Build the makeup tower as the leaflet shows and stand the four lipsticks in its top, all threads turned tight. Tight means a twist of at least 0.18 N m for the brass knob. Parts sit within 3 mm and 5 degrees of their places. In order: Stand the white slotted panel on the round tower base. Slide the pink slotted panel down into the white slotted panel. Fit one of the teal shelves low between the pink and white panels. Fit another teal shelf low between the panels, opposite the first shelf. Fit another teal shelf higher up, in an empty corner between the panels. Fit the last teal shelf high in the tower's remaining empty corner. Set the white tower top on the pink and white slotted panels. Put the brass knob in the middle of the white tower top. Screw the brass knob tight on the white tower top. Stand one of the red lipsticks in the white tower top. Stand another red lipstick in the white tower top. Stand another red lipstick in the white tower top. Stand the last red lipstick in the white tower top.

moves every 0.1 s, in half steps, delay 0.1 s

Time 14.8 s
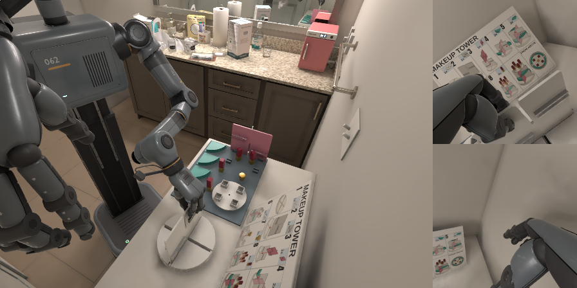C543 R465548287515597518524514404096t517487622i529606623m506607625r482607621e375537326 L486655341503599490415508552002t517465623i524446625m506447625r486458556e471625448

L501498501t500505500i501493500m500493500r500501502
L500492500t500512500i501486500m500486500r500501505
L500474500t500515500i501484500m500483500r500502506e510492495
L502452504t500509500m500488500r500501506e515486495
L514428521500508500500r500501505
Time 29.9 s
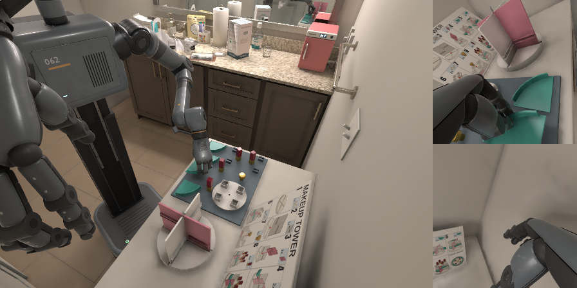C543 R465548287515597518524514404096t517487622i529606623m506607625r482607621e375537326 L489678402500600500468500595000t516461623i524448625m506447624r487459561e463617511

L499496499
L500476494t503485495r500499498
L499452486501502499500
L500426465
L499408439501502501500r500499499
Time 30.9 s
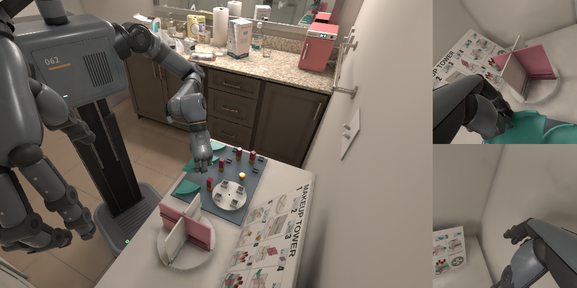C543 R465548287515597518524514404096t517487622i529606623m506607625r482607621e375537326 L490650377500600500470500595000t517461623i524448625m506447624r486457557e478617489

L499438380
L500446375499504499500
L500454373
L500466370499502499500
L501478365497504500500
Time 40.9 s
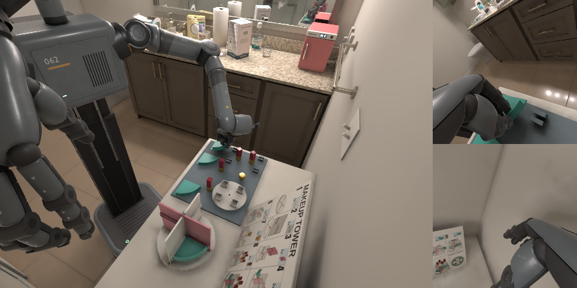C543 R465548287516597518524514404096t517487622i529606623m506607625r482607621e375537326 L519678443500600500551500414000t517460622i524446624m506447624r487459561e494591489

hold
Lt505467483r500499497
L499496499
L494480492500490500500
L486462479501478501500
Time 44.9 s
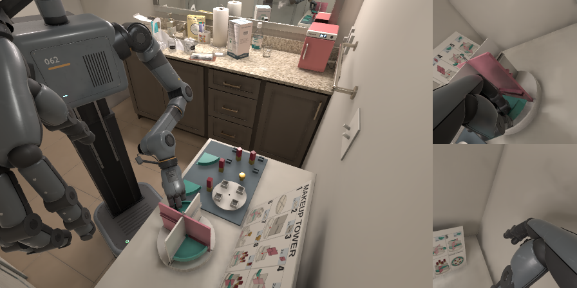C543 R465548287515597518524514404096t517487622i529606623m506607625r482607621e375537326 L469675358508599491461511591000t517460622i524446624m506447624r486458556e464632475

L504500487
L504500487
L505500486
L504500487
L502500489
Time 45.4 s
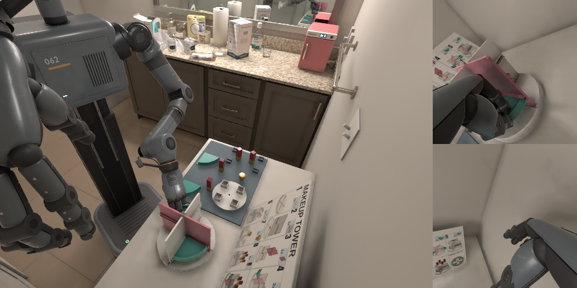C543 R465548287515597518524514404096t517487622i529606623m506607625r482607621e375537326 L470675354508599491462511592000t517460622i524446624m506447624r486458556e464632471

L501500493
L501500496
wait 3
Lt504475489i499514494m500514492
L499498499t501491497i500505498m500505497
Lt500501500i500499500m500499500
Lt500501500i500499500
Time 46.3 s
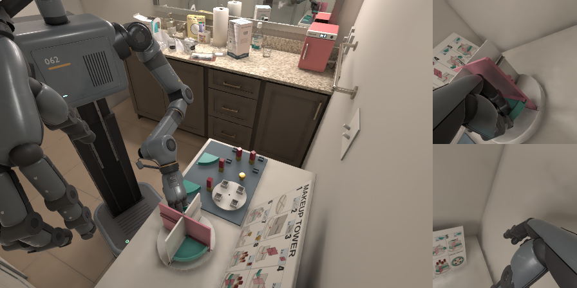C543 R465548287515597518524514404096t517487622i529606623m506607625r482607621e375537326 L471675353508599491462511592000t517462623i524446624m506447624r486458556e465632469

L500496500t500501500i500498500m500498500
L500492500t500501500i500498500m500498500
L501476501t500505500i501494500m500493500r500501502
L502460510501502501500t500512500i501489500m500488500r500501505
L508458542504512504500t500513500i501488500m500487500r500500506e534476537
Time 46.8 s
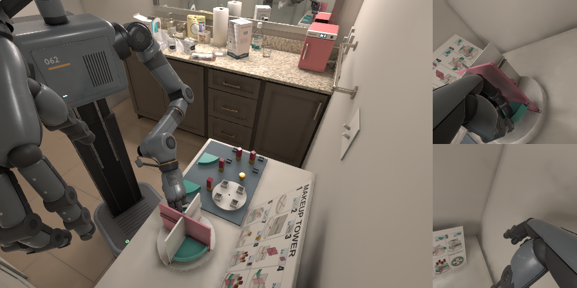C543 R465548287515597518524514404096t517487622i529606623m506607625r482607621e375537326 L471671353508599491462511592008t516466623i525441624m506441624r487458557e465632469

L514472577509522505500t500509500i501491500r500501505e546462571
L521506605510530507500r500501505e543448599
L522536612512532508500m500498500r500501504
L515552584510524507500
L508550548506514503500r500500502
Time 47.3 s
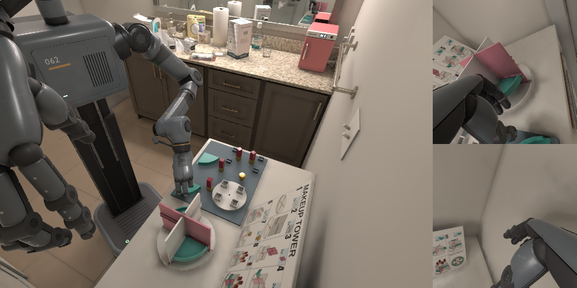C543 R465548287515597518524514404096t517487622i529606623m506607625r482607621e375537326 L475671376501600498482502598030t516477623i526430624m506430624r487459565e474622488

L502534518
L502514504501502501500
hold
L500498500
L499500501t501498500i500502500m500502500
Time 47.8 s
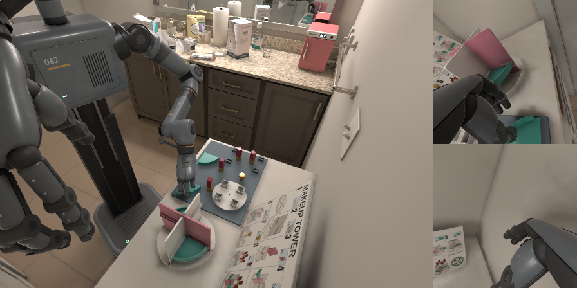C543 R465548286515597518524514404096t517487622i529606623m506607625r482607621e375537326 L476677380500600500487500599030t516477623i526430624m506430624r487459567e475619493

L501512499t501496500i500504500m500504500
L503526497i500504500
L503532497t500497500i500504500m500504500
L501530499500498500500t500497500i500504500m500504500
L500526500i500504500m500504500
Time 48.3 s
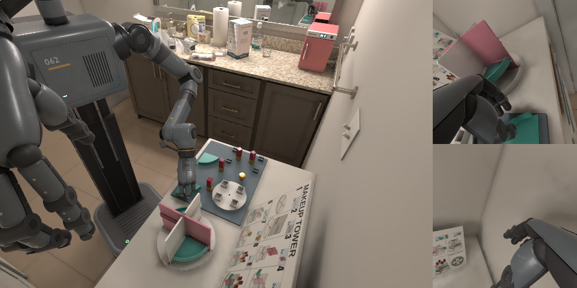C543 R465548287515597518524514404096t517487622i529606623m506607625r482607621e375537326 L476682379500600500486500599022t517473623i525434625m506434624r487459567e474620492

L499522501t500497500i500505500m500504500
L500514500t500497500i500505500m500504500
L500508500t500497500i500505500m500504500
Lt500497500i500505500m500504500
Lt500497500i500505500m500504500
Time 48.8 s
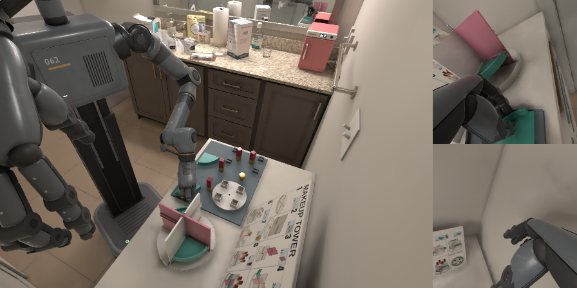C543 R465548287515597518524514404096t517487622i529606623m506607625r482607621e375537326 L476687379500600500486500599011t517469623i525441625m506440624r487459567e472622491

Lt500497500i500505500m500504500
Lt500497500i500505500m500504500
Lt500497500m500504500
L500498500t500496500m500504500
L500490500
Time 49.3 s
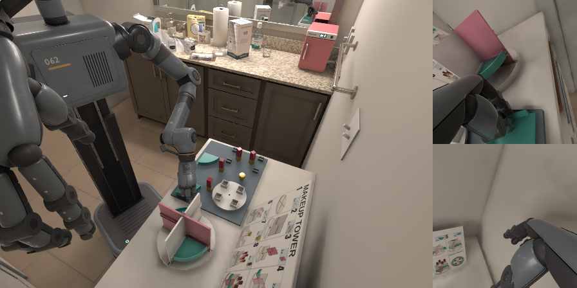C543 R465548287515597518524514404096t517487622i529606623m506607625r482607621e375537326 L476687379500600500486500599001t517465623i524447625m506446624r487459567e472622491

L501478501t500498500i500503499m500501500
L501462501t500493498i500506498m500503498r500500498
L499454501t501487495i499509496m500505496r500500497
L499468501t502485494m500506496
Lt502484494i499509497m500507497r500500497
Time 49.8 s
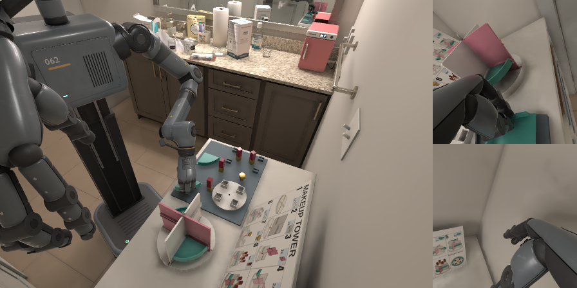C543 R465548287515597518524514404096t517487622i529606623m506607625r482607621e375537326 L476679380500600500486500599000t517463623i524449624m506448624r487459565e474620492

Lt502485495m500506498r500500497
hold
L500496497500502500500r500500497
L495474490500510500500
L489448479501522499500
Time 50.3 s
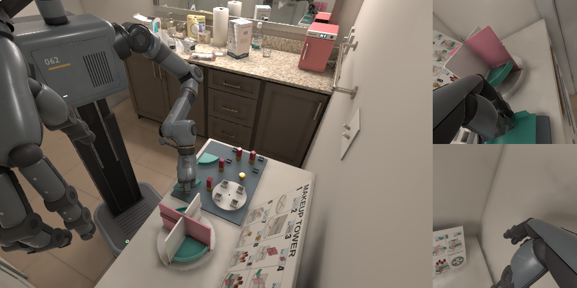C543 R465548287515597518524514404096t517487622i529606623m506607625r482607621e375537326 L476677379500600500487500599000t517463623i524449625m506449624r487459560e475619492

L477420457501542499500r500499497
L467402435500564500500
L461394421500580500500
L458394413500588500500
L453400406500592500500r500499499
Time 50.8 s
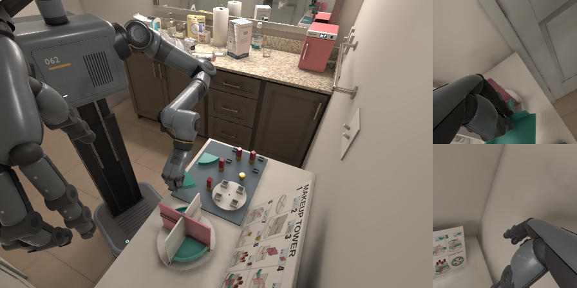C543 R465548287515597518524514404096t517487622i529606623m506607625r482607621e375537326 L469654364501600500538500593000t517463623i524449625m506449624r487458557e490607477

L453410403500596500500e508456337
L451426402500598503500
L450452403500596503500
L456498414499582501500
L466540434499564501500
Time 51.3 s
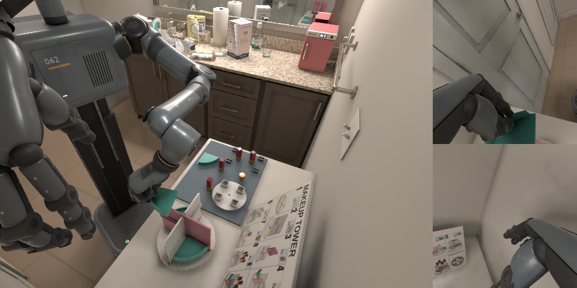C543 R465548287515597518524514404096t517487622i529606623m506607625r482607621e375537326 L457636338499600500595500530000t517463623i524449625m506449624r486457556e489594433

L481562461497540500500
L492560485499518499500
L501538499
L503514503
hold
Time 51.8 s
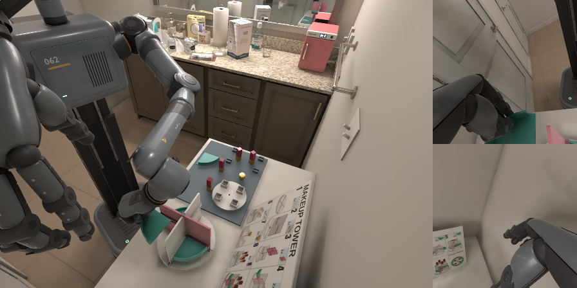C543 R465548287515597518524514404096t517487622i529606623m506607625r482607621e375537326 L453648331499600501600501505000t517463623i524449625m506449624r486457556e476593415

hold
L504518496499492499500
L510540492499484499500
L511552494500484500500
L507552495500490500500
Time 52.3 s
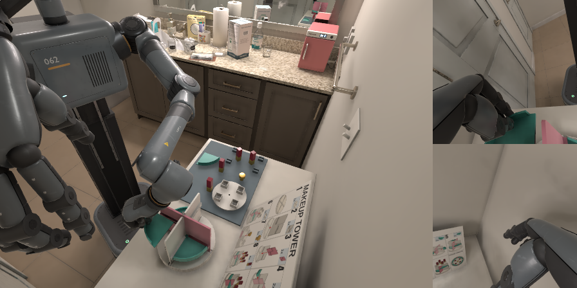C543 R465548287515597518524514404096t517487622i529606623m506607625r482607621e375537326 L455654330500600500599500513000t517463623i524449625m506449624r486457556e476595416

L506534500
L506516503
L510502504
L513500504
L514498505
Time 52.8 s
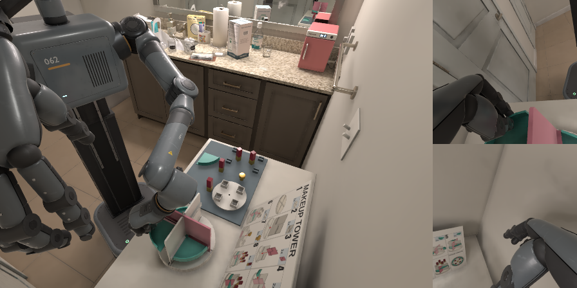C543 R465548287515597518524514404096t517487622i529606623m506607625r482607621e375537326 L457660330500600500599500516000t517463623i524449625m506449624r486457556e474598416

L516500506
L514500505
L513500504
L509498502
L506500503
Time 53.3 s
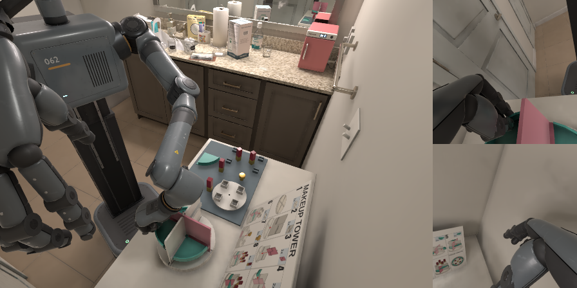C543 R465548287515597518524514404096t517487622i529606623m506607625r482607621e375537326 L461660331500600500599500515000t517463623i524449625m506449624r486457556e475598417

hold
Lt503485495
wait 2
L500498500t501492498i500505499m500503499
Lt499500500i500501500m500501500
L500498500t500501500i500499500m500499500
Lt500501499i500497500m500498499
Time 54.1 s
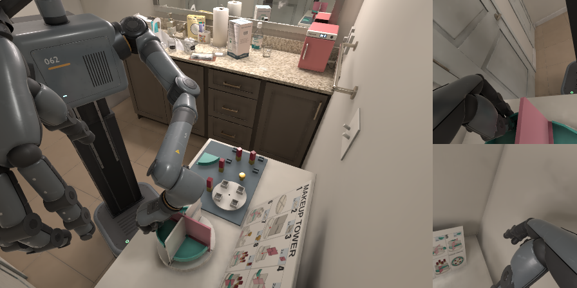C543 R465548287515597518524514404096t517487622i529606623m506607625r482607621e375537326 L461660331500600500599500515000t517464624i524449625m506448625r486457556e476598417

L500498500t500501500i500497500m500497500
L500492500t500502500i501493501m500497500
L501474501t500508500i501485500m500490501r500501504
L503452503500498500500t500515499i502479497m500485500r500502506e522482512
L505420515500492500500t500512500i502483498m500486500r500503507e541476529
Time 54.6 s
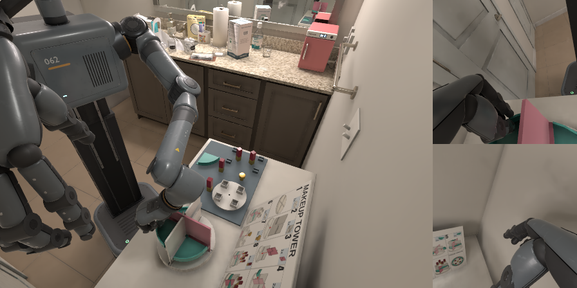C543 R465548287515597518524514404096t517487622i529606623m506607625r482607621e375537326 L461658331500600500599500516007t517468624i524445626m506443624r487458557e477597418

L513400533500484500500t500505500i501491499r500501506e555478553
L527406565500470500500r500500504e568490594
L537432596501454501500t500498500e571500633
L547468618501442501500r500500502
L550502626500438503500r500500501
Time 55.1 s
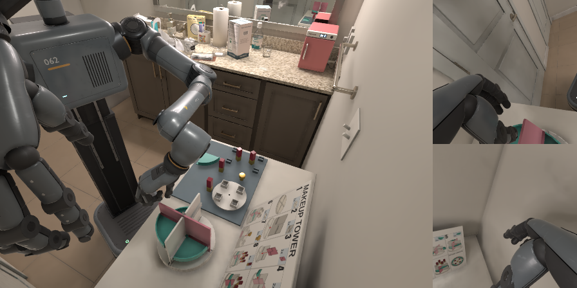C543 R465548286516597518524514404096t517487622i529606623m506607625r482607621e375537326 L466636344501600500593499537032t517478623i526429624m506429625r487460566e492593437

L547528627500438503500
L545542622501438501500
L542552617501440501500
L542558611501442501500
L543564610501444501500
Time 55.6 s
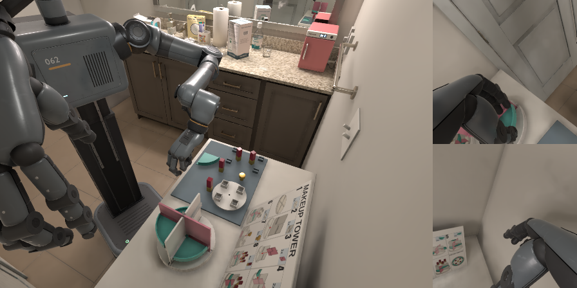C543 R465548287515597518524514404096t517487622i529606623m506607625r482607621e375537326 L479643377500600499558500582031t517477623i526429624m506429625r487460567e495592484

L545570608501446501500e460444609
L543576607501446501500
L540578601500448500500
L537582596500450500500
L534580585500456500500
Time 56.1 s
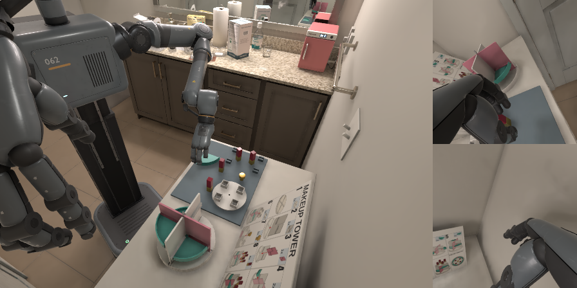C543 R465548287515597518524514404096t517487622i529606623m506607625r482607621e375537326 L490661406500600500511500599031t517477623i526429624m506429625r487460567e484580512

L526572564500468500500
L517556540501480499500
L509530519501490499500
L503510506
hold
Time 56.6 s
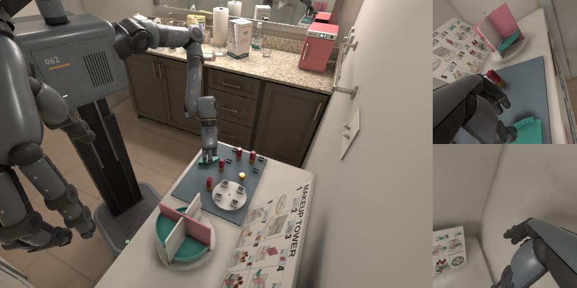C543 R465548287515597518524514404096t517487622i529606623m506607625r482607621e375537326 L495677421500600499486501599031t517477623i526429624m506429625r487460567e474586521

hold
L501512501t500498500i500502500m500503500
L501524501t500495500i500504500m500505500
L503530500m500505500
L501530499t500496500i500504500m500505500
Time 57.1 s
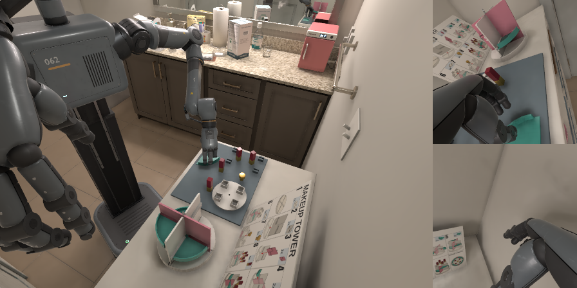C543 R465548287515597518524514404096t517487622i529606623m506607625r482607621e375537326 L495680421500600500486500599027t517475623i526431624m506432625r487460567e474588520

L499526499t500497500i500504500m500505500
L500522500t500497500i500504500m500505500
L500514500t500496500i500504500m500505500
L500506500t500496500i500504500m500505500
L500502500t500496500i500504500m500505500
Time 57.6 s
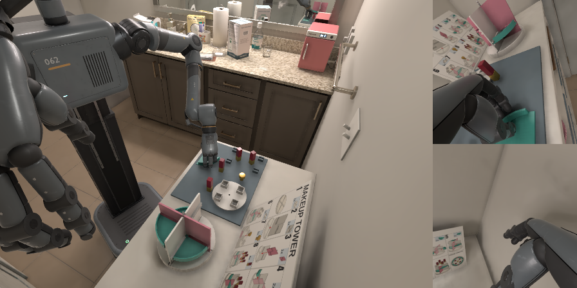C543 R465548287515597518524514404096t517487622i529606623m506607625r482607621e375537326 L496686421500600500486500599015t517470623i525437624m506439625r487460567e473594519

Lt500496500i500504500m500505500
Lt500496500i500504500m500505500
Lt500496500i500504500m500505500
Lt500495500i500504500m500501500
L500498500t500495500i500504500
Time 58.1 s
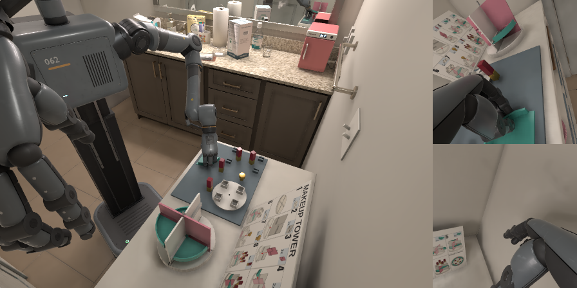C543 R465548287515597518524514404096t517487622i529606623m506607625r482607621e375537326 L496687421500600500486500599003t517464624i524443624m506446625r487460567e473594519

L499490501t500497500i500505500
L500478500t500497499i500501500m500504499
L500462500t501491497i500503498m500507497r500500498
L499456501t502485494i500505497m500510495r500500497
L499468501t502484494i500506497m500508496
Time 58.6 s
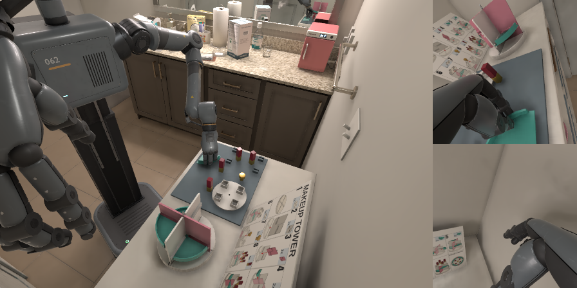C543 R465548287515597518524514404096t517487622i529606623m506607625r482607621e375537326 L496682421500600500486500599000t517462624i524446625m506447625r487460566e474590520

L500488500i499508497m500508496r500500497
Lr500500497
hold
L500498497r500500497
L502484486501494501500
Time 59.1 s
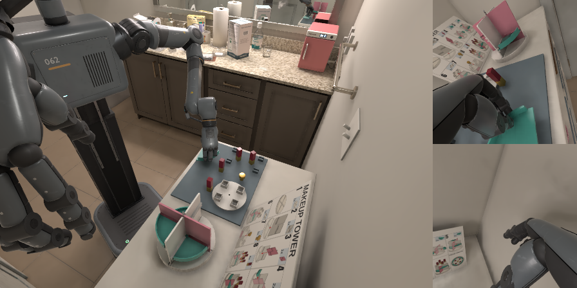C543 R465548287515597518524514404096t517487622i529606623m506607625r482607621e375537326 L496678421500600500486500599000t517461623i524446624m506448624r487460561e474587520

L504464469501484501500
L510444444500470500500r500499498
L515430421500458500500
L517422407500452500500
L518422400500448500500r500499498
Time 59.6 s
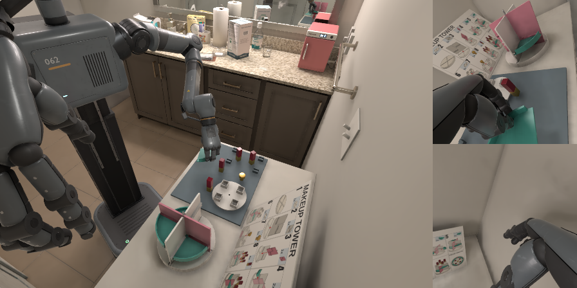C543 R465548287515597518524514404096t517487622i529606623m506607625r482607621e375537326 L498667410499600500466500594000t517461623i524446624m506448624r487459558e473596517

L518426397501446499500
L519428396501444499500
L520430391500444500500
L520436391500442500500
L520440389500440500500
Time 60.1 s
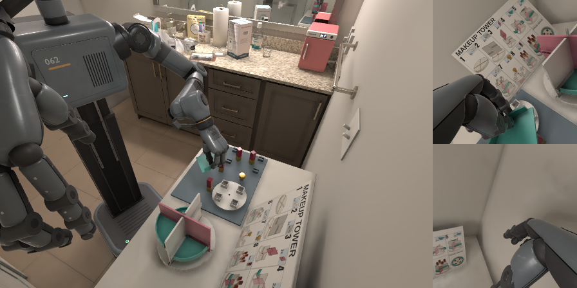C543 R465548287515597518524514404096t517487622i529606623m506607625r482607621e375537326 L503648381500600500424500565000t517461623i524446624m506448624r487458556e480616487

L519448384501440499500
L520462380501438499500
L518482382501438499500
L515516397500448500500
L513546423500460500500
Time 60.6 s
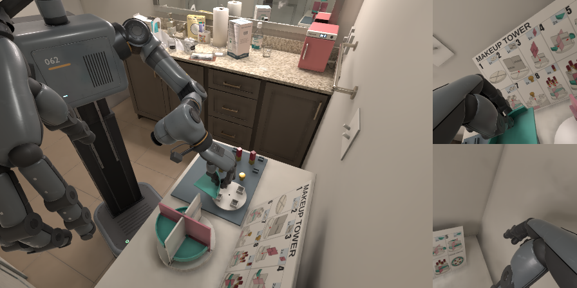C543 R465548287515597518524514404096t517487622i529606623m506607625r482607621e375537326 L509636350500600500401500514000t517461623i524446624m506448624r487458556e480614440

L509560457500476500500
L506556484499490499500
L506536500499496499500
L504514504
hold
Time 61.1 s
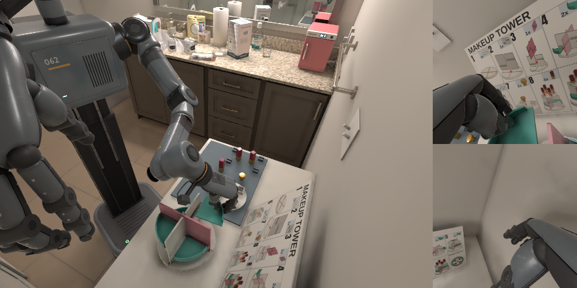C543 R465548287515597518524514404096t517487622i529606623m506607625r482607621e375537326 L511647339501600500400501493000t517461623i524446624m506448624r487458556e473612426

hold
L494522500500508503500e505504510
L490544502500514506500
L493558505500512506500
L496556502502508504500
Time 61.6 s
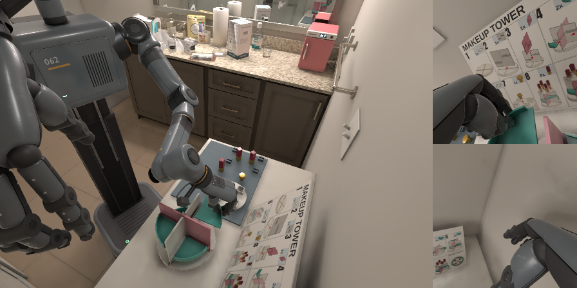C543 R465548287515597518524514404096t517487622i529606623m506607625r482607621e375537326 L510652339499600501400499498000t517461623i524446624m506448624r487458556e473613428

L493540499
L490516496
L490504496
L487500496
L486498498
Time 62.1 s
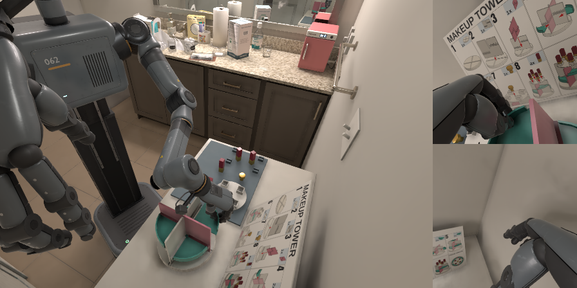C543 R465548286515597518524514404096t517487622i529606623m506607625r482607621e375537326 L508661339497600502400497501000t517461623i524446624m506448624r487458556e471615428

L484498496
L486500495
L487500496t500485495m500507497r500499500
L491500498
L494500497
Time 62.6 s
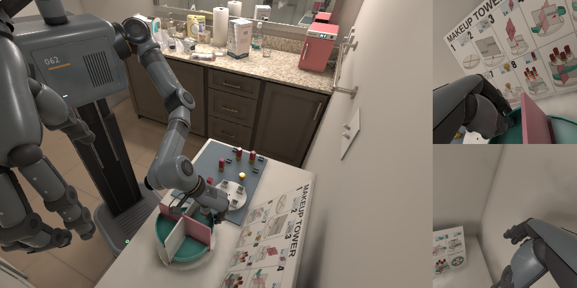C543 R465548287515597518524514404096t517487622i529606623m506607625r482607621e375537326 L504661338498600501400498501000t517461623i524446624m506448625r486458556e470616428

hold
hold
hold
Lt501493497i500504498m500504498
L499500501t500501500i500501500m500501500
Li500499500m500499500
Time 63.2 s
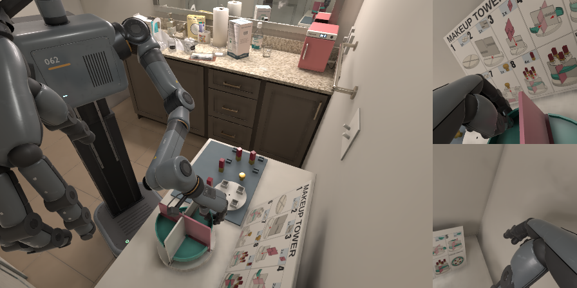C543 R465548287515597518524514404096t517487622i529606623m506607625r482607621e375537326 L503661337498600501400498501000t517461623i524445624m506448625r486457556e469616427

L500498500t500501500i500498500m500498500
L500498500t500501500i500498500m500497500
L500494500t500502500i500497500m500497500
L501478501499502501500t500508500i501492500m500490500r500501504
L503462506500506500500t500513500i501487500m500485499r500503506
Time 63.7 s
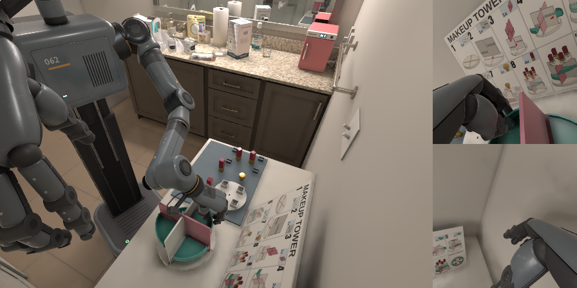C543 R465548287515597518524514404096t517487622i529606623m506607625r482607621e375537326 L503660337497600501400497502004t517464624i524442624m506444625r486457556e469616427

L511462515499526499500t500517500i502483500m500482499r500503507e531498537
L518472527499550499500t500518500i502482500m500482500r500501506e546504569
L527488541499572499500i501489500r500500504e553506597
L532498548499584499500r500500503e552500609
L532506551499592499500e549490612
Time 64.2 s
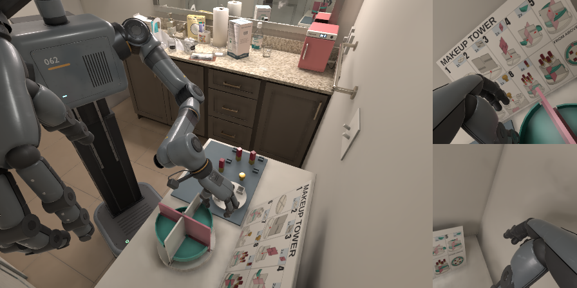C543 R465548286516597518524514404096t517487622i529606623m506607625r482607621e375537326 L508653344499600502409498542048t517486624i527420625m506420625r487460565e478616440

L532512548497592500500e543478604
L532520548497592500500e537466590
L531526547497592500500
L532530545497588500500
L532534545497584500500
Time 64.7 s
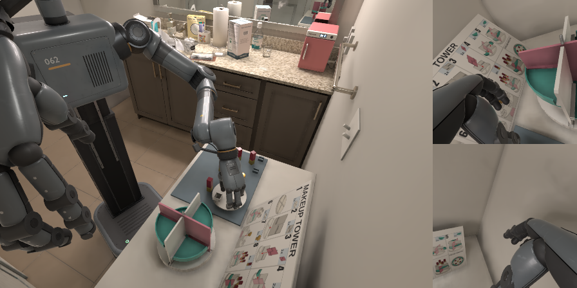C543 R465548287515597518524514404096t517487622i529606623m506607625r482607621e375537326 L516658357500600502472498596050t517487624i527420625m506419625r487460566e489609465

L533544544499582501500
L530554541499580501500
L521558530497564503500
L514556518496540502500
L506540508499520499500
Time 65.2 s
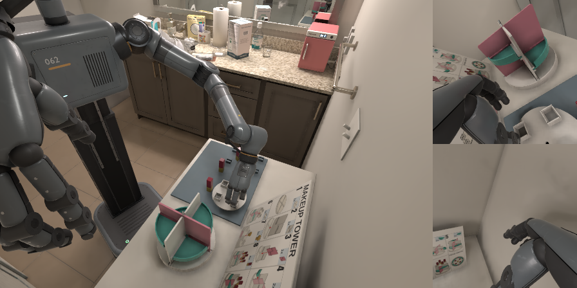C543 R465548287515597518524514404096t517487622i529606623m506607625r482607621e375537326 L523671367499600500538500593050t517487624i527420625m506419625r487460567e493603464

hold
hold
hold
L503512503t500497500i500501500m500502500
L506526505t500493500i500505500m500505500
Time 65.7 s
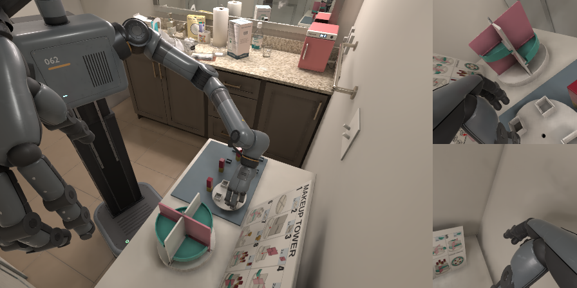C543 R465548287515597518524514404096t517487622i529606623m506607625r482607621e375537326 L524675368500600500543500590050t517487624i527420625m506419625r487460567e492605461

L503534506501498501500m500505500
L500536503t500495500i500505500m500506500
L500530500t500496500i500505500m500506500
L500520500t500496500i500505500m500506500
L500510500t500496500i500505500m500506500
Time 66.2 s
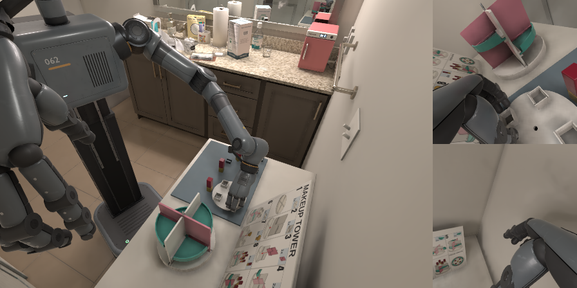C543 R465548287515597518524514404096t517487622i529606623m506607625r482607621e375537326 L524683369500600501542500591035t517479624i526427625m506428625r487460567e490607458

Lt500496500i500505500m500506500
Lt500495500i500505500m500506500
Lt500495500i500505500m500501500
Lt500498500i500505500
L499498501t501494498i500503499m500505498
